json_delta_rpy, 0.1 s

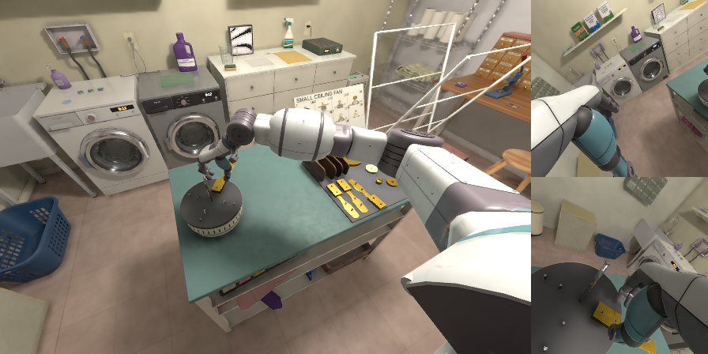R 705 -94 142, 4 -3 -100, 62 79 0, 44, tips 21 26 153, 30 90 154, 6 90 154. L 454 477 558, 0 0 -100, -100 0 0, 119, tips 21 14 152, 30 -130 154, 6 -130 154. Base. Head -25 46. Camera 151 -34 685, 63 -29 -72, -42 -91 0

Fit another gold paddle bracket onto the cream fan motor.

{"right": {"position": {"x": -2.2, "y": -4.7, "z": 1.9}, "rotation": {"roll": 0.1, "pitch": 0.2, "yaw": -2.7}, "grip": 0.34, "thumb": {"thumb_x": 0.0, "thumb_y": 3.0, "thumb_z": -0.5}, "index": {"index_x": 0.0, "index_y": -1.6, "index_z": 0.0}, "middle": {"middle_x": -0.5, "middle_y": -1.1, "middle_z": 0.0}}}
